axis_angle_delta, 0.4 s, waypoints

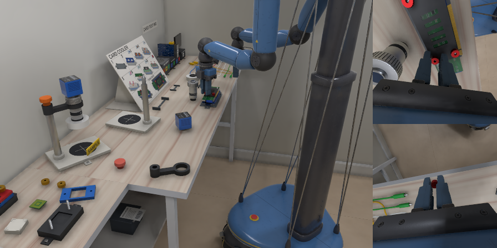R 487 -54 57, 0 0 -100, -62 78 0, 12. L 372 246 62, 0 0 -100, -99 -13 0, 19. Base. Camera -806 1163 646, 74 -50 -45, -57 -82 -2

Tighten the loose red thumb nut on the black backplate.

right gripper: 0.0
left position: -0.1 0.1 0.0; rotation: 0.00 0.00 1.00 51.1
base: 0.0 0.0 0.0
